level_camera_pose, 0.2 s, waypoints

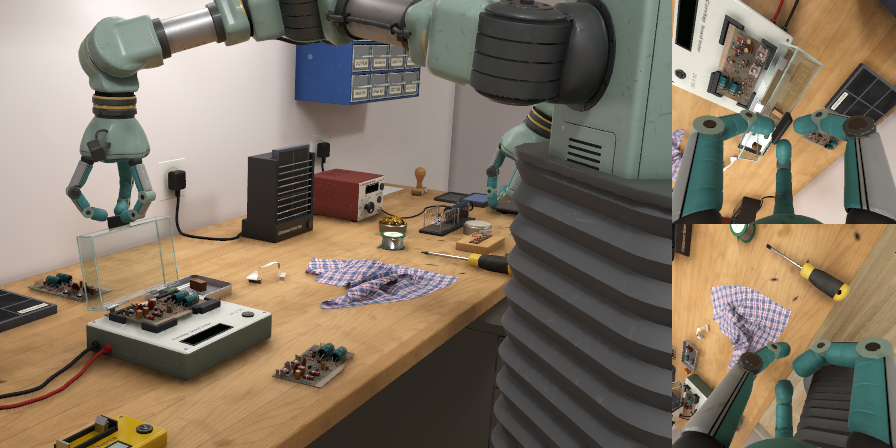R 296 295 1458, -37 89 27, 72 46 -52, 9, tips 0 0 147, 16 9 109, -16 10 108. L -304 288 1172, -1 100 1, -87 0 -48, 24, tips 0 20 132, 17 -10 132, -17 -10 133. Camera 1215, 1 23 97, 100 -4 0
R574574614463589527572546448009t500500500i500500500m500500500 L424572543499600501413500452024t500500500i500500500m500500500

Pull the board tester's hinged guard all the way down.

R574574614463589527572546448010m500500501 L431572539493600505413496451026t500502500i502499500m498499500
